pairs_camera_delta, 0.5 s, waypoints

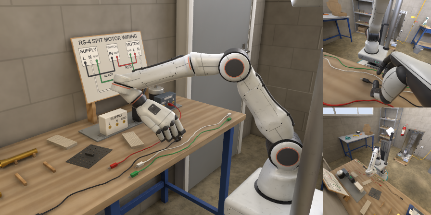R 44 117 1132, 30 72 62, 73 24 -64, 10, tips 24 44 155, 25 89 157, 9 62 106, -14 57 94, -30 55 84. Base. Camera 1407, -1 -93 -36

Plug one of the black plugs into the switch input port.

position x=+22 y=+21 z=+40 rotation rx=-0.5 ry=-0.1 rz=+0.4 thumb thumb_x=+0 thumb_y=+2 thumb_z=+0 index index_x=+0 index_y=-2 index_z=+0 middle middle_x=+0 middle_y=+0 middle_z=-1 ring ring_x=+0 ring_y=+0 ring_z=+0 little little_x=+0 little_y=+0 little_z=+0 | base forward=+0 left=+0 turn_left=+0.0
